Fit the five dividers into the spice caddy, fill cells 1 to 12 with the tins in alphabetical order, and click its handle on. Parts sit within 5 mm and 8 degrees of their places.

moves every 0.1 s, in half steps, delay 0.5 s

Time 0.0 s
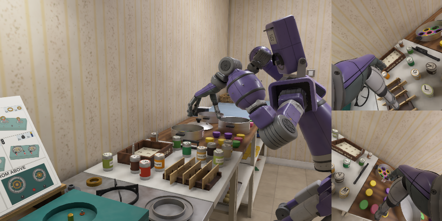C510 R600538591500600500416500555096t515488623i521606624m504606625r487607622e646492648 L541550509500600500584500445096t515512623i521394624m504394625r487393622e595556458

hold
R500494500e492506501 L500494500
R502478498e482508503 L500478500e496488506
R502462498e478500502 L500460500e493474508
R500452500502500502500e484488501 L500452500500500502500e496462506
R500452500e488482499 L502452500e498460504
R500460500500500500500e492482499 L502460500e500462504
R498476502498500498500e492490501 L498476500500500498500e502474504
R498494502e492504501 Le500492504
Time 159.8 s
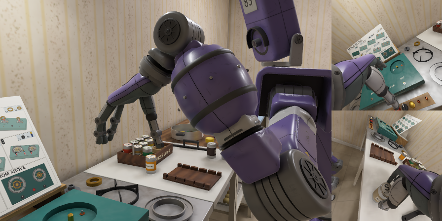C510 R574597547500600500415500447038t515510624i515583625m507544574r490540566e663527555 L483536375500600500593500463096t515512623i521394624m504394625r487393622e544545337

Rt500501500i500496500
Rt500509499i501489499m500500498r500500498
Rt501516497i502483497m500500497r500500497
Rt501518497i502483496m500500497
R498484500t501519497i502482496m500500497r500500497
R498456500500502500500m500500497r500500497
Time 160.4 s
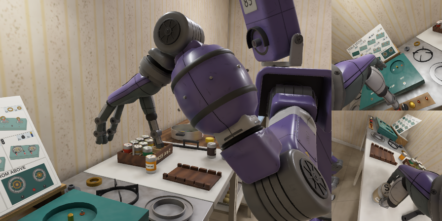C510 R574597547500600500415500447030t515515625i515576625m507544574r490540566e663527555 L483536375500600500593500463096t515512623i521394624m504394625r487393622e544545337

R492430497500506500500m500500497e509506491
R483412493500508500500m500500497r500500497
R469410490500508500500
R451416486498510500500t501517497i502483496m500500497r500501497
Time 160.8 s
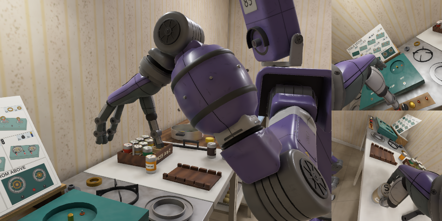C510 R574596547500600500415500447025t515518624i515573625m507544571r490540563e663527555 L483536375500600500593500463096t515512623i521394624m504394625r487393622e544545337

R433430485498510500500
R419444484500508500500
R411460485500508500500t501516497m500501498r500501499
R405474487500510500500
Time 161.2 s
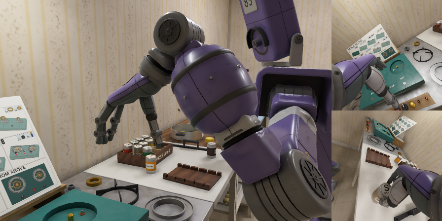C510 R571580546500600500413500451025t515518625i515573625m507544567r490540559e663527555 L483536375500600500593500463096t515512623i521394624m504394625r487393622e544545337

R403486489500510502500r500501499
R398492490500510502500
R398498494500510502500e398488522
R400506496500508502500e401486512
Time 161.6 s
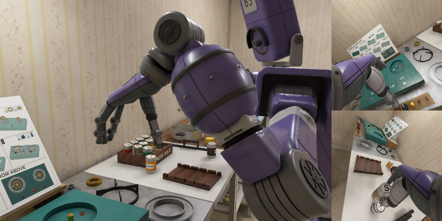C510 R556566543500600500410500456025t515518625i515573625m507544564r490541557e646525565 L483536375500600500593500463096t515512623i521394624m504394625r487393622e544545337

R398510500502508502500
R398514502502510500500
R399516504500510500500
R401520504500510502500
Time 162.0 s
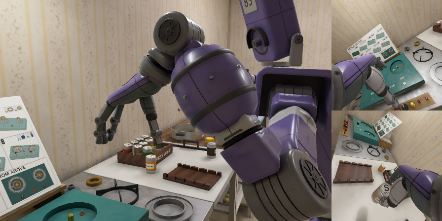C510 R534563541500600499407500463026t515518625i515573625m507545563r490543556e624522572 L483536375500600500593500463096t515512623i521394624m504394625r487393622e544545337

R405524507502510502500e419502484
R411526509502510502500e419498478
R425528508502508502500
R443532508502506502500
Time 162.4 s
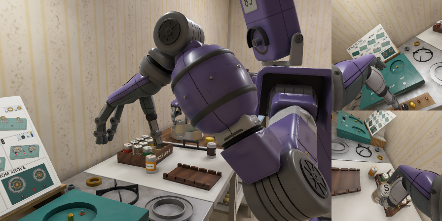C510 R512565540501600499405501470026t515518625i515573625m507545563r490543556e602521572 L483536375500600500593500463096t515512623i521394624m504394625r487393622e544545337

R467530508
R488512505
hold
hold
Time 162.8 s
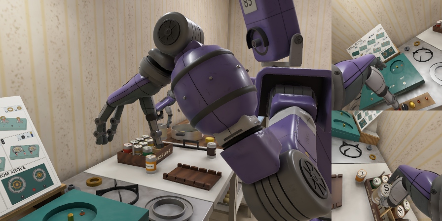C510 R491569541500600499403500476026t515518625i515573625m507545563r490543556e584522568 L483536375500600500593500463096t515512623i521394624m504394625r487393622e544544337

hold
R500500502
hold
hold
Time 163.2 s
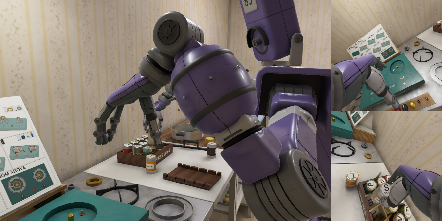C510 R485574542500600500402500478026t515518625i515573625m507545563r490543556e580523566 L483536375500600500593500463096t515512623i521394624m504394625r487393622e544545337

R500500500
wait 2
R500520502
R498540502498500498500
R498542502
R500534502
R500530500
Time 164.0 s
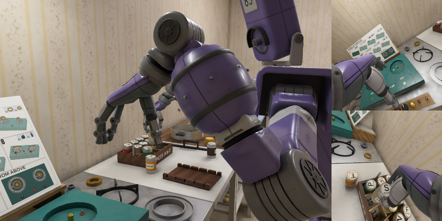C510 R485574542500600500402500478026t515518625i515573625m507545563r490543556e581523566 L483536375500600500593500463096t515512623i521394624m504394625r487393622e544545337

R500528500
R500532500
R500538500
R500538500
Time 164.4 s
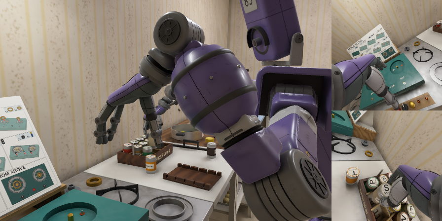C510 R485581543501600499402501478026t515518625i515573625m507545563r490543556e580527566 L483536375500600500593500463096t515512623i521394624m504394625r487393622e544545337

R500532500e494506498
R500518500
hold
Rt501518496
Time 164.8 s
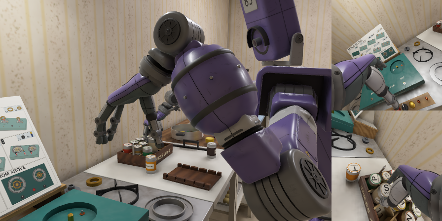C510 R485588543501600499402501478026t515518625i515573625m507545563r490543556e579530565 L483536375500600500593500463096t515512623i521394624m504394625r487393622e544545337

Rt502518496
Ri503482496
hold
Rt501514498i502487498
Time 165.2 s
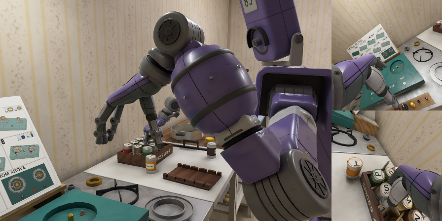C510 R485594543501600499402500478026t515518625i515572625m507545563r490543556e579531565 L483536375500600500593500463096t515512623i521394624m504394625r487393622e544545337

Rt500505499i500495499
Rt500499500i499500500
Rt500499500i499501500
Rt500498500i500502500
Rt500498500i500502500
Rt500495500i500506500m500500502r500499502
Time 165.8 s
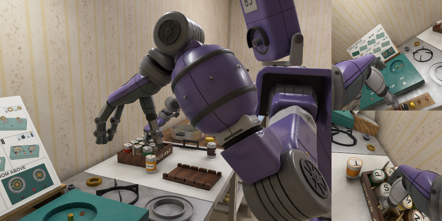C510 R485594543501600499402500478026t515518624i515573625m507545563r490543556e579531565 L483536375500600500593500463096t515512623i521394624m504394625r487393622e544545337

Rt500494500i500507500m500499506r500499505
Rt500496500r500498506
Rm500500506r500499506
Rm499500506r500499505
R500496500
R500490500r500500502
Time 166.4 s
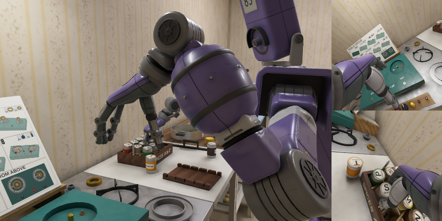C510 R485594543501600499402501478033t515513624i514578626m507545564r490542557e579531565 L483536375500600500593500463096t515512623i521394624m504394625r487393622e544545337

R500472496500504500500m500500501
R499456488500510500500
R499460464500522500500
R498472442502530500500
